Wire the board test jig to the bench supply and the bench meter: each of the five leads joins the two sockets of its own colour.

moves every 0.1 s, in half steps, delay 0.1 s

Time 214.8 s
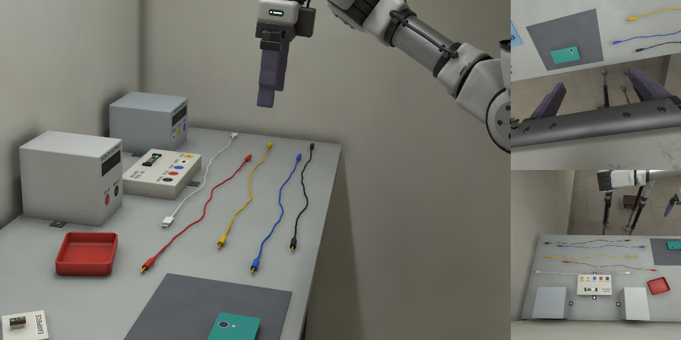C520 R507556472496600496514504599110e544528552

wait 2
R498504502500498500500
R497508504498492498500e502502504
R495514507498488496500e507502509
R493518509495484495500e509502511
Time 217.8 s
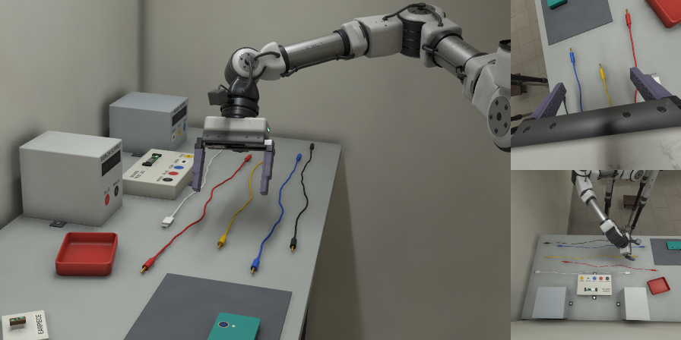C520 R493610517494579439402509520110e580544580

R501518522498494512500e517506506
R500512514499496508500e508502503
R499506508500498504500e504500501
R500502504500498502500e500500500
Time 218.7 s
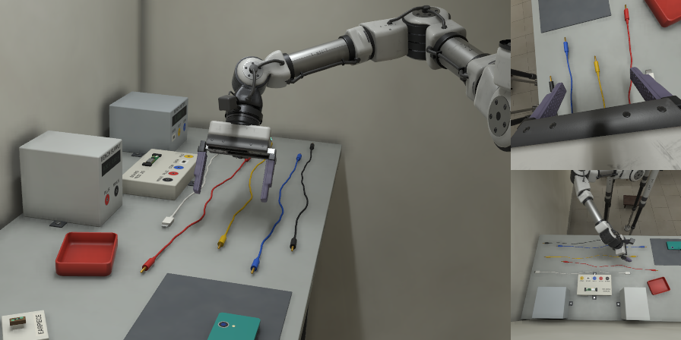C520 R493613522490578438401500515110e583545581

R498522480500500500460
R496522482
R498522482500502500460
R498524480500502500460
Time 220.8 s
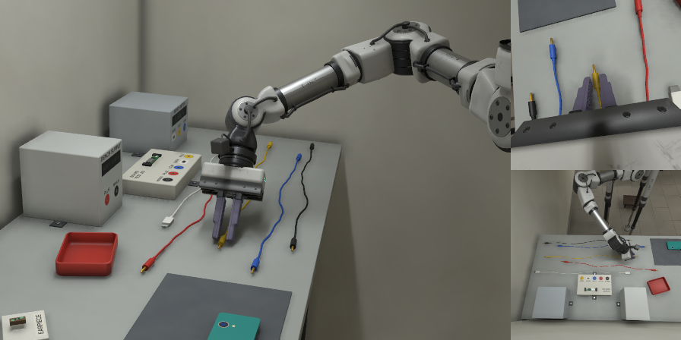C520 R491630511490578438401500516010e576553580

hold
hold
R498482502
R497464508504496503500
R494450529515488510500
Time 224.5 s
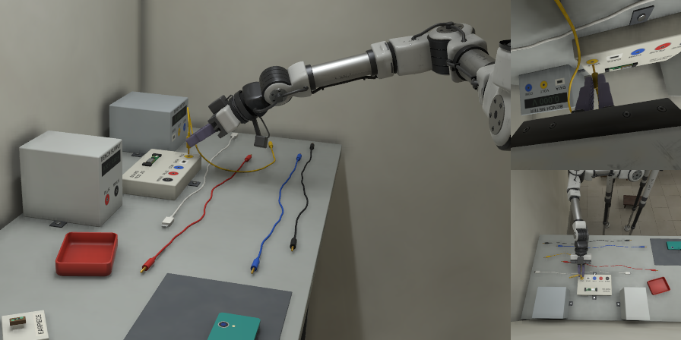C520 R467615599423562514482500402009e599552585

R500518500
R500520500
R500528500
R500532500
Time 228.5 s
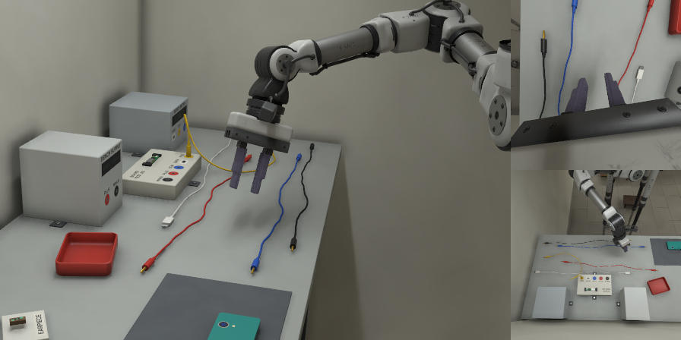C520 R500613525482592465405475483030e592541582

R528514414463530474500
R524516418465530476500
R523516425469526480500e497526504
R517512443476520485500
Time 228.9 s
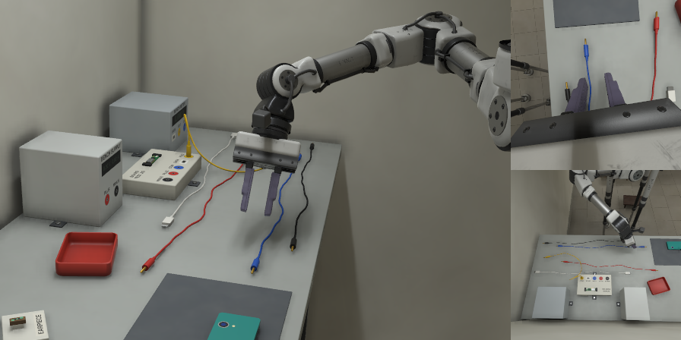C520 R505615509488584448401490506030e589548583

R512508464483512490500
R504504483491506495500
hold
hold
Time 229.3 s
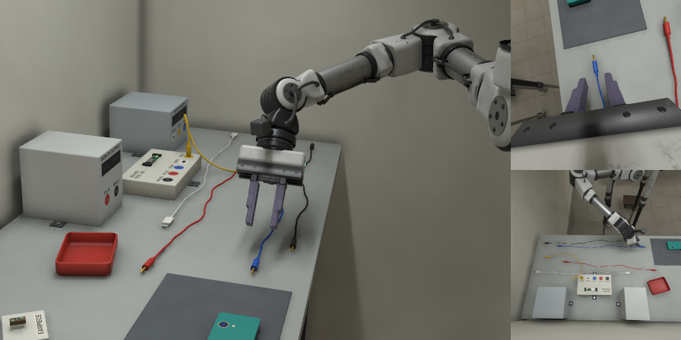C520 R507617501489578438402500518030e589551583

R500500500
R500502498
R499512488
R497524474
R495534462
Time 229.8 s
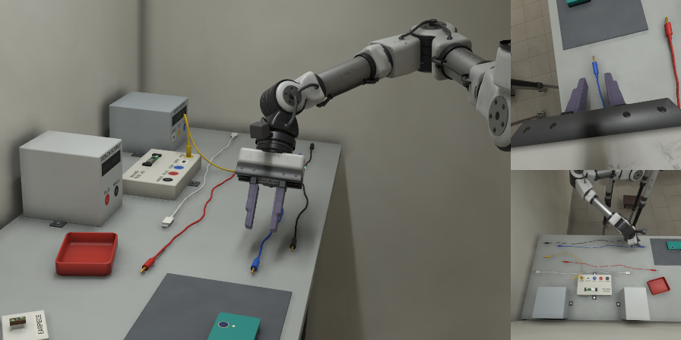C520 R507619499489578438402500518030e588552583

R495540458
R496538468
R496530480
R497522492
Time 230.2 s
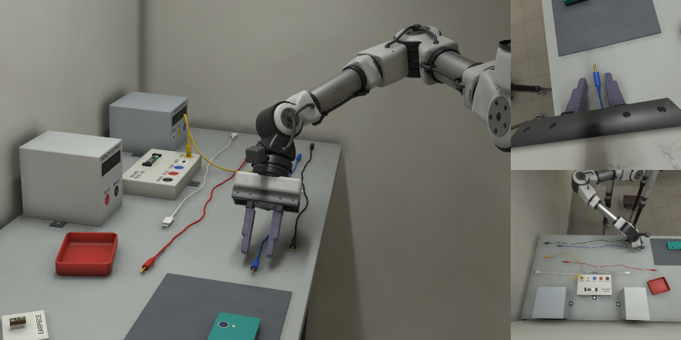C520 R506627492489578438402500517030e581554582

R500516498
R500510500
hold
R500500500
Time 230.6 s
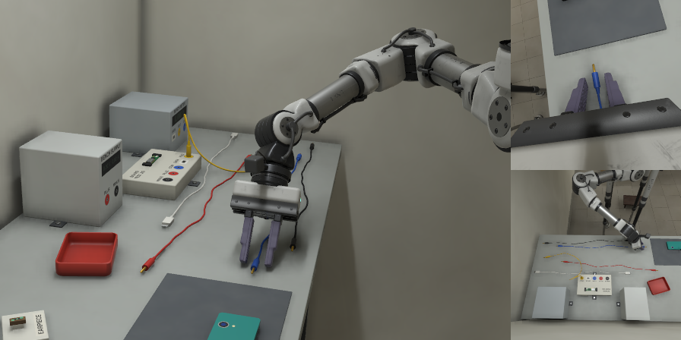C520 R506630491489578438402500517030e579556581

R500500500500500500470
hold
hold
hold
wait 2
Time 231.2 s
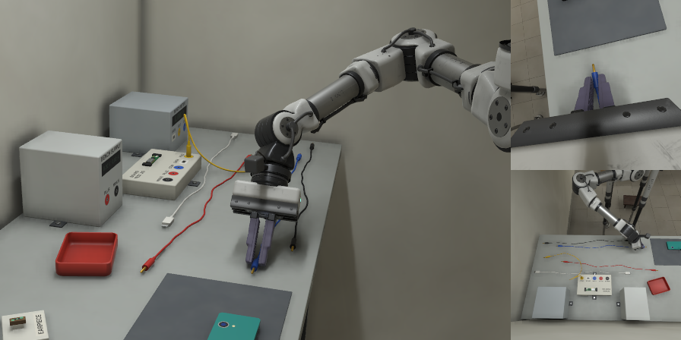C520 R506630491489578438402500517010e579556581

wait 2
R498482502
R497464508502498502500
R490450530515488510500
R480444549527478519500
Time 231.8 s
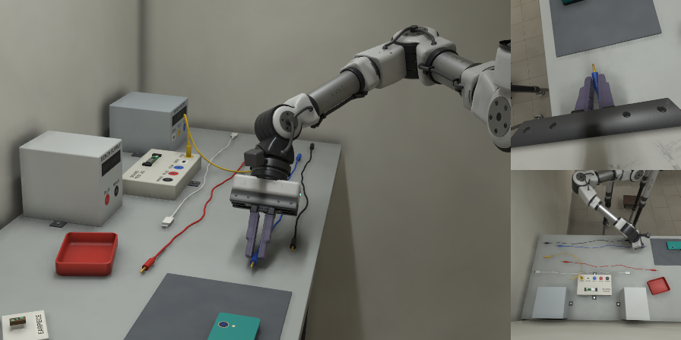C520 R506626492489578439401499517010e580554581

R474442564533472522500
R472446570537468524500
R473454576539468525500
R476462580537468526500
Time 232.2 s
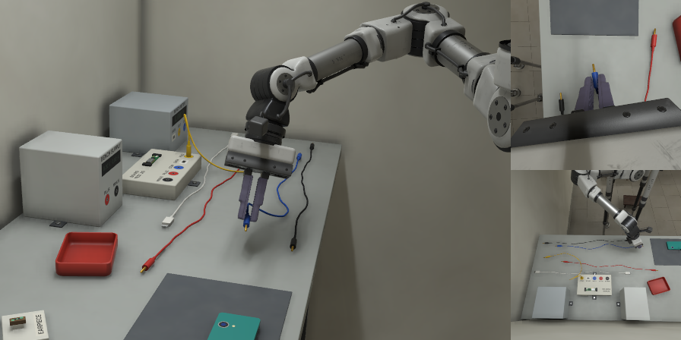C520 R501614504486588455402482495010e582542580

R477472590537468526500
R478480597537468526500
R481488603539468525500e537492505
R483494605539468525500e542514513
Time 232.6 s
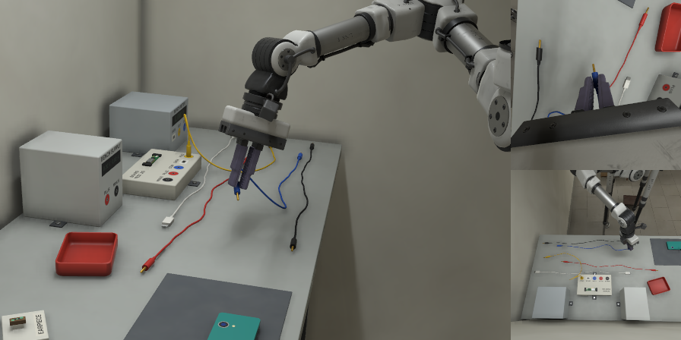C520 R496608520478594474410470469010e587534579

R483498605537468526500
R483500603537470526500
R478498599537470526500
R471498594537468526500
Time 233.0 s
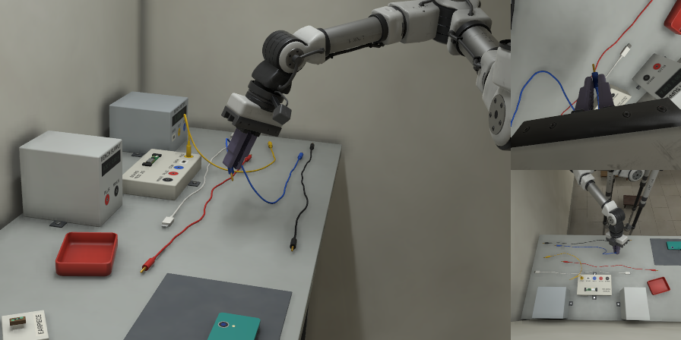C520 R492607545462592495429467437010e597536582

R461500588539468525500
R452502581539470525500
R440500572537468526500
R434502567537468526500
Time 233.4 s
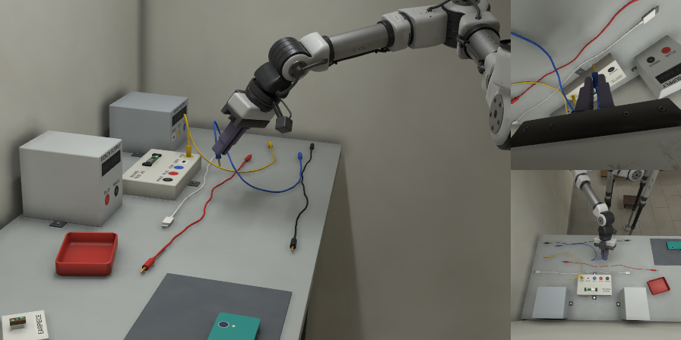C520 R483607564444583509452477415010e601539583

R427502558535470524500
R427504547533472522500
R442502533526478517500
R460502521516486512500
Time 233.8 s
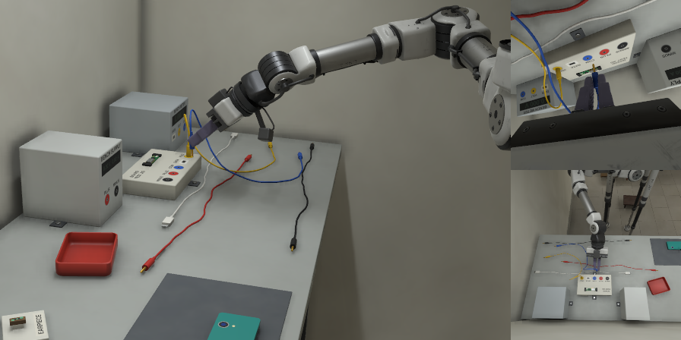C520 R469608577428568514476495403010e597545584

R479500511507494507500
hold
hold
hold
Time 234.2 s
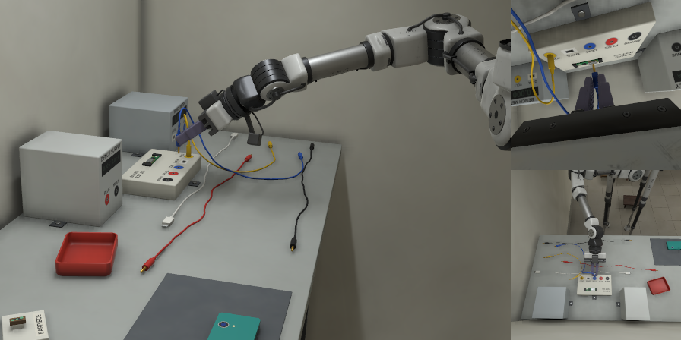C520 R463608580423563514482501402010e595548584

hold
hold
hold
hold
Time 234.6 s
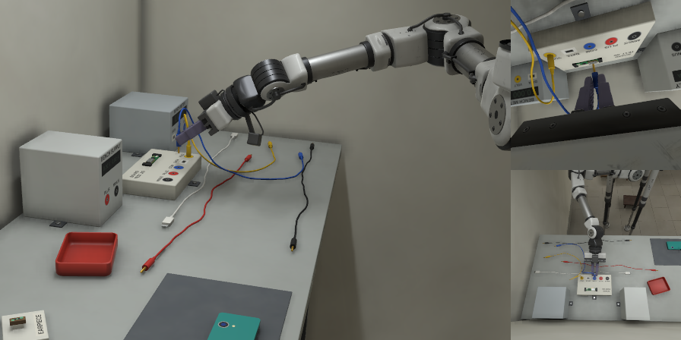C520 R463608580423563514482501402010e595548584

hold
hold
R500516502
R500530502502500500500
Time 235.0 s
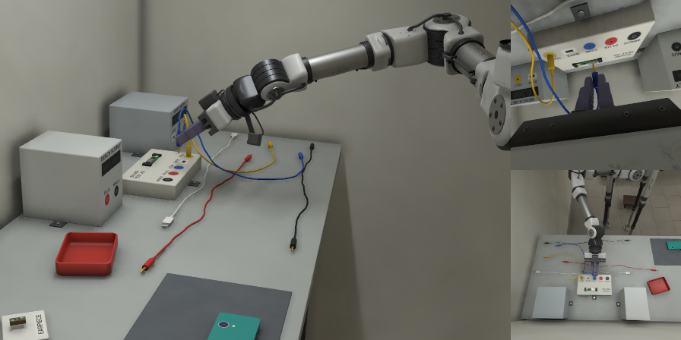C520 R463608580424563514482501402010e595548584

R500532500
R500526500
R502522502
R502520500
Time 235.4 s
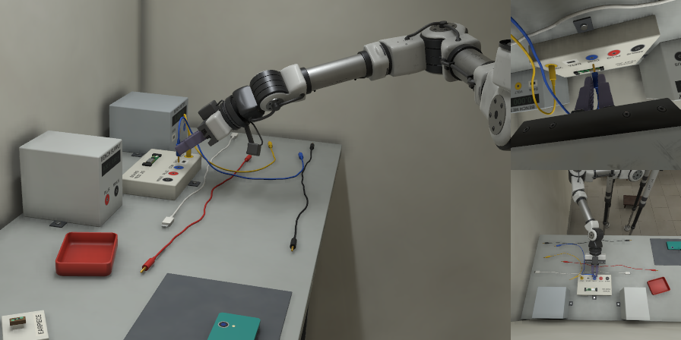C520 R463614580424563515482502402010e594553584

R500518500
R500516500
R500520500
R500528500
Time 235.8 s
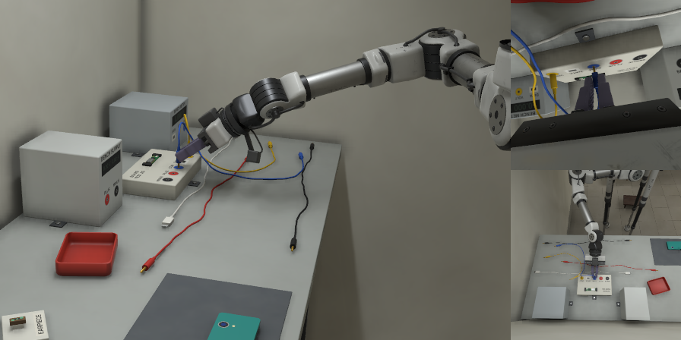C520 R463617580423563515482502402010e594555585

R500532500
R500534500
R500534500
R500528500
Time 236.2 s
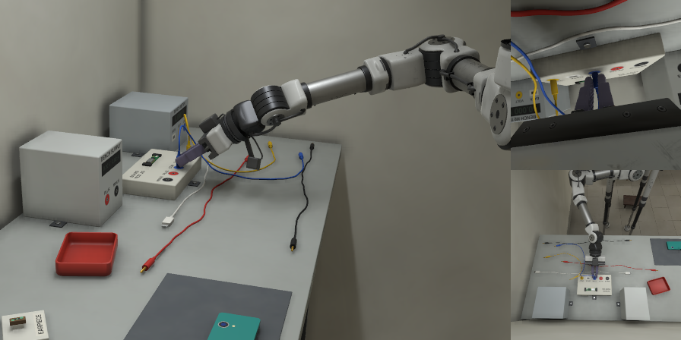C520 R463620580422561515482502402010e595560585

hold
hold
R500522500
R500514500
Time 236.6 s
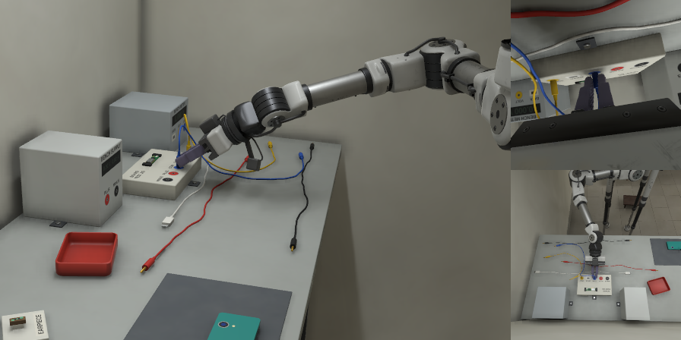C520 R463620580422560515482502402010e595560585

R500508500
R500504500500500496513
R500502500
hold
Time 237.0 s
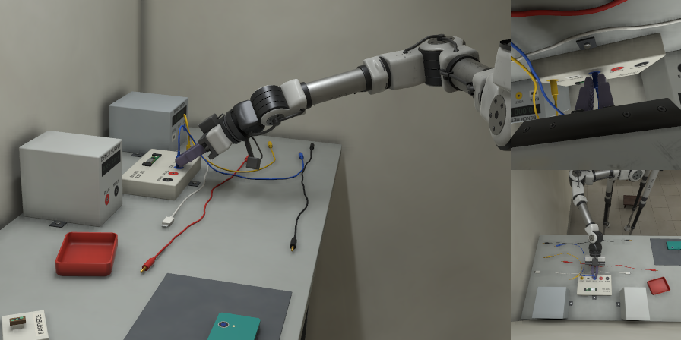C520 R463620580423562515482501402010e595559585

hold
R500500500500500498500
R500500500
R502498500
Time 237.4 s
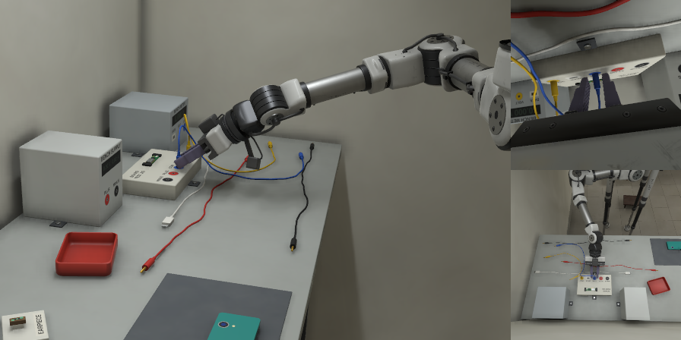C520 R463620580423562515482501402023e594558585

R514490496
R525478493
R529472488496504497500
R524472483489510491500
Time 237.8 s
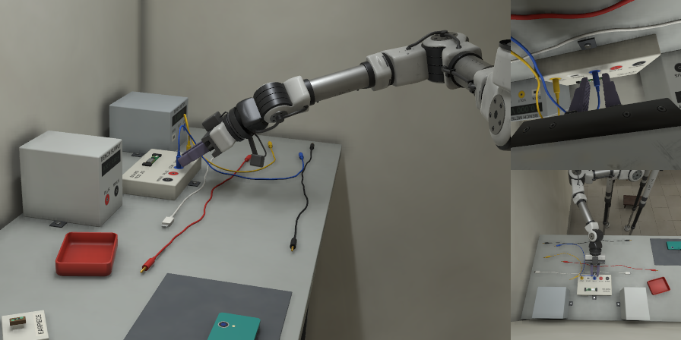C520 R466618579423563515482502402023e597556585

R515478478478520485500
R507486477467526480500
R503490475463530476500e465478492
R501494476463532476512e463488493
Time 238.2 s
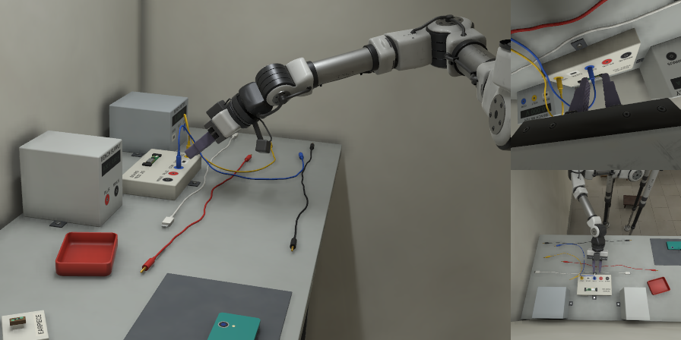C520 R470613575432572514469489405023e596548584

R500498470463530476500e459488491
R500498466463530474500e456490489
R497498462465530474500e454498490
R497500458465530474500
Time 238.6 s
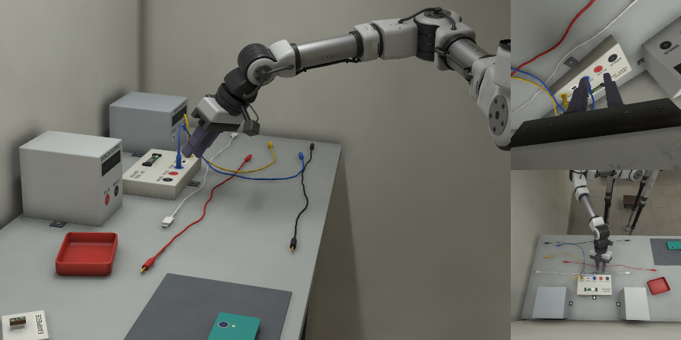C520 R470612569449586506446473421034e588545582

R497500456463532476500
R496502454463532476500
R496504454463530474500
R497504456465530474500
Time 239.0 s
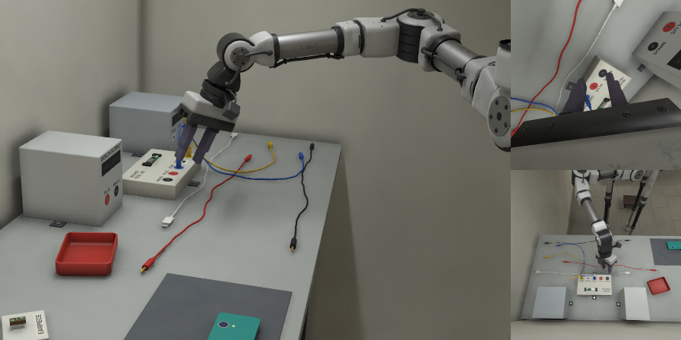C520 R470612560466593491424467444035e578547580

R497504460465532476500
R497506462463532476500
R497510462463530476500
R495510462463530476500
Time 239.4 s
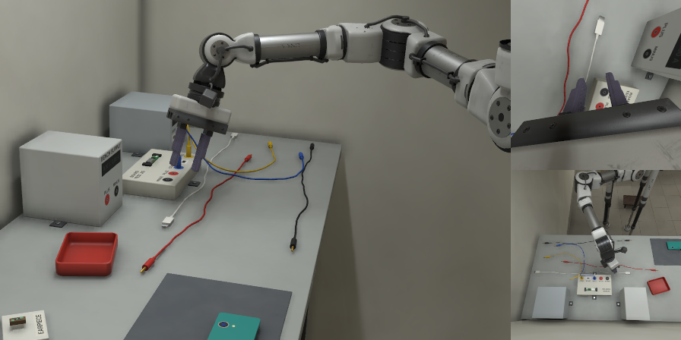C520 R469613551479594472408471473035e571551578

R495512462465530476500
R495512462465530476500
R496512466465530476500
R496512470467528480500
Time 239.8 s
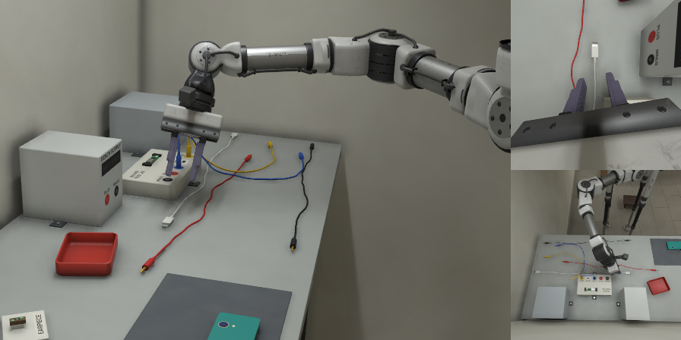C520 R468615543487586451401485500035e566558576

R497512478476520485500
R498508486485512490500
R499504492491506495500
hold
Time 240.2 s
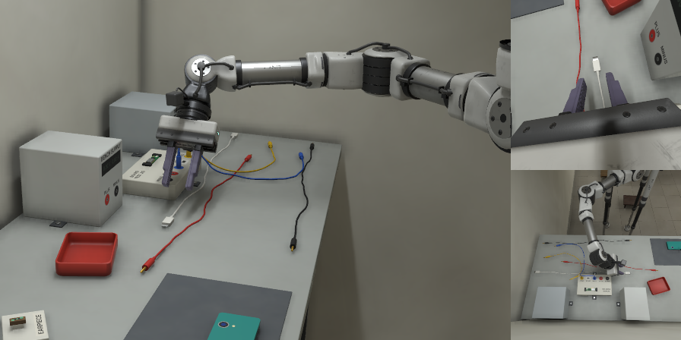C520 R467617538489578438401499517035e564564575

hold
R497512488
R493524475
R491536463
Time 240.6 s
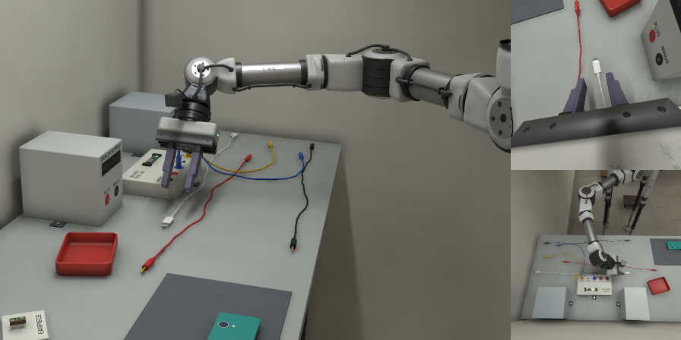C520 R467618537488577437402500518035e564565575

R491540461
R494538468
R496532480
R497524490
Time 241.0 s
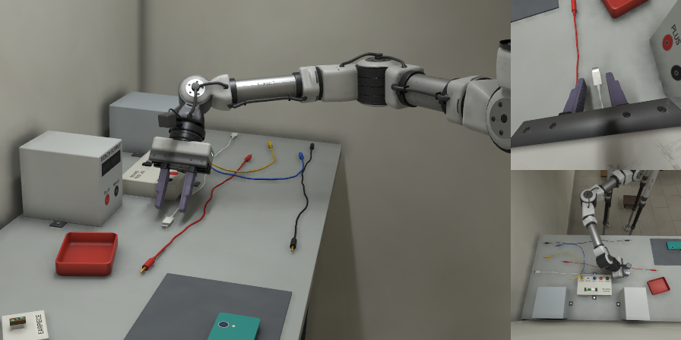C520 R465626529488577437402500518035e562569574

R498516496
R500510500
hold
R502502502500500500466
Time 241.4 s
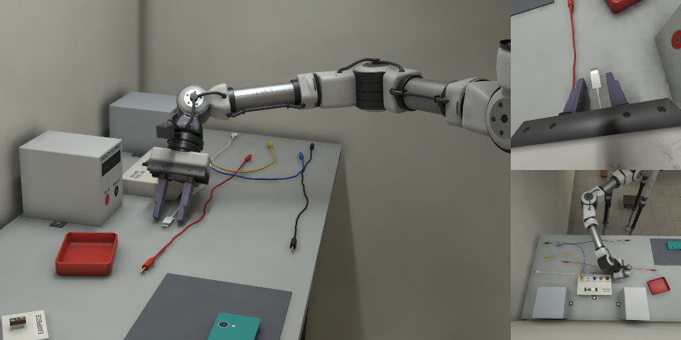C520 R465630528488577437402500518034e561571573

hold
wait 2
R500502500
R498502500502500500500
hold
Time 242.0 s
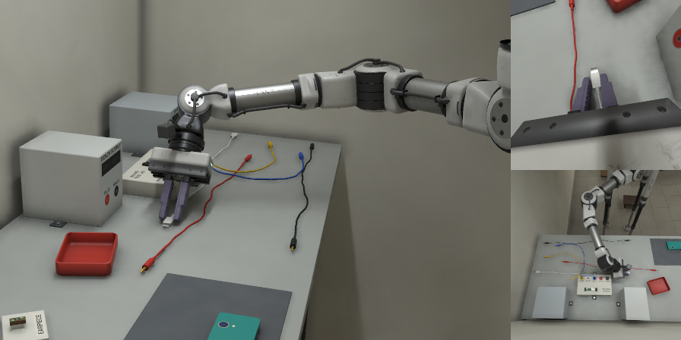C520 R465630528488577437402500518015e561571573

hold
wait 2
R502486502
R508468503504496501500
R526456511515486510500e526454517
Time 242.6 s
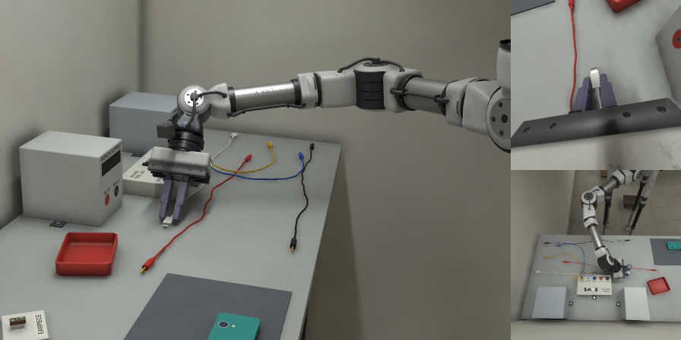C520 R465629528489577437402500518015e561570573

R543454521527478519500e544442527
R554454530533472524500e560436529
R558456531535468524500e562438525
R555458535535468524500e565438520
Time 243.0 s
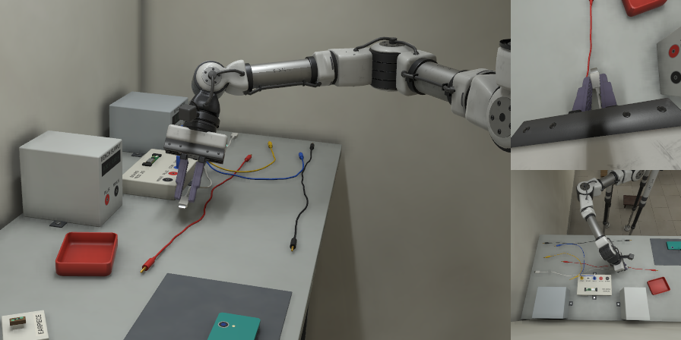C520 R473620532487585450401486503015e570559578

R550464542537468526500
R541470551537468526500
R535476558537468524500
R529482569535468524500
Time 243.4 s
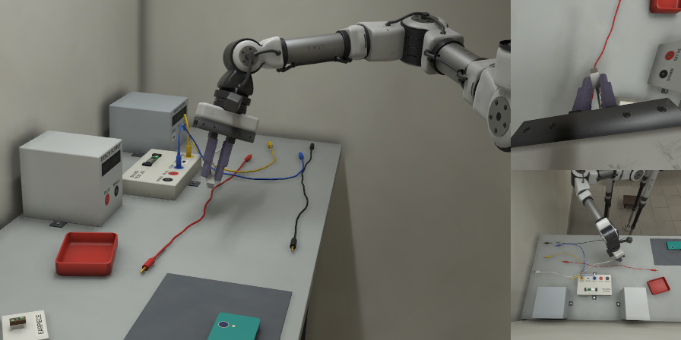C520 R484612541479593470408471474015e583547582

R524486578535468526500
R517492585537468526500
R507496586537470526500
R496500581537470526500
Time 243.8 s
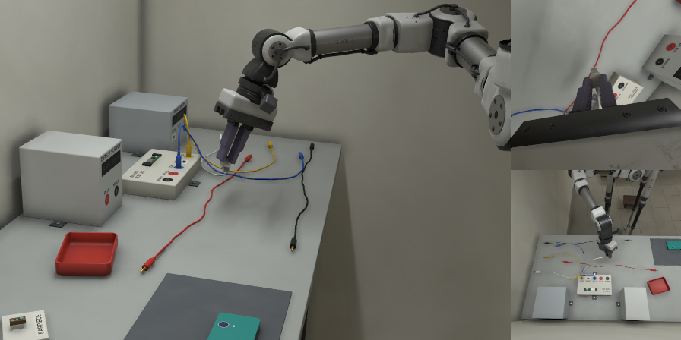C520 R489609557466593489424466445015e597544583

R485500576537468526500
R474500570537468526500
R464502565537470526500
R451502559537470526500
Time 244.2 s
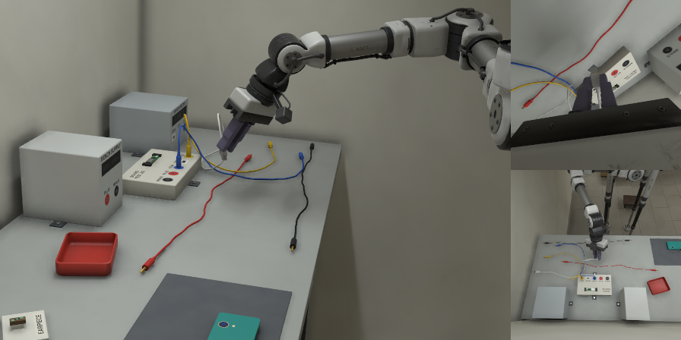C520 R486609573449586504446472420015e605546584

R440502554537470526500
R433502545535470524500
R434504536531472522500
R447502527524480517500
